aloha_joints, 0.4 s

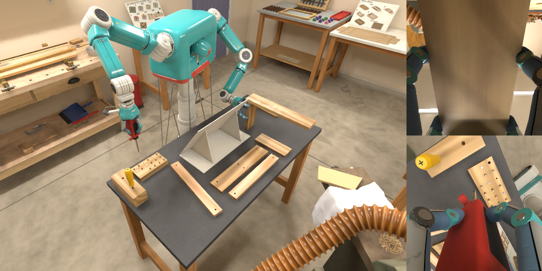R joints 50 139 -94 114 -62 52 64, 132 -641 331, 1 1 -100, -1 100 1, 35, tips 0 -23 122, 24 0 122, 0 26 122, -25 0 122. L joints 51 14 -114 81 -45 -88 84, 448 33 137, 97 -26 1, 19 68 -71, 108, tips 0 60 124, 61 0 124, 0 -61 124, -60 0 124. Torso joints 596. Base. Camera 811 -1255 1033, -36 67 -65, 88 48 1
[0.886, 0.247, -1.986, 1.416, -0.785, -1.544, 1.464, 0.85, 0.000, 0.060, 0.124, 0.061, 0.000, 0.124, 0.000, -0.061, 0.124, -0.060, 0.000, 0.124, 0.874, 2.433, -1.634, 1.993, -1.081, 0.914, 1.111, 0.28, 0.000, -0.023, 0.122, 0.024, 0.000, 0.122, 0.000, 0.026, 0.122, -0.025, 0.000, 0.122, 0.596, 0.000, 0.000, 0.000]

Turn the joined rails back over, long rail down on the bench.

[0.873, 0.238, -1.994, 1.387, -0.800, -1.546, 1.483, 0.74, 0.000, 0.019, 0.119, 0.000, -0.001, 0.109, -0.004, 0.000, 0.109, 0.001, -0.001, 0.108, 0.927, 2.247, -1.951, 1.647, -0.903, 0.774, 0.824, 0.16, 0.000, 0.008, 0.099, -0.019, 0.000, 0.086, 0.000, -0.019, 0.086, 0.020, 0.000, 0.086, 0.596, 0.000, 0.000, 0.000]
